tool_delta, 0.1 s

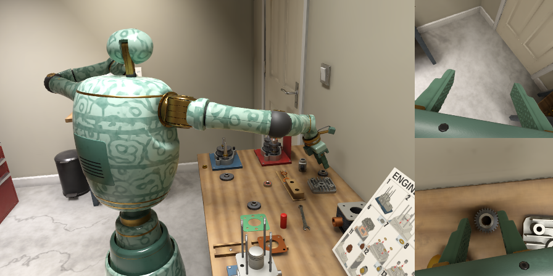R 453 637 1242, 42 90 9, 22 -1 -98, 38. L -391 385 1759, 43 72 55, 78 1 -62, 79. Base. Camera 691, -2 37 93, 100 6 0

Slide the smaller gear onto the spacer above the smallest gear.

R495499517 L500500500 B500500500
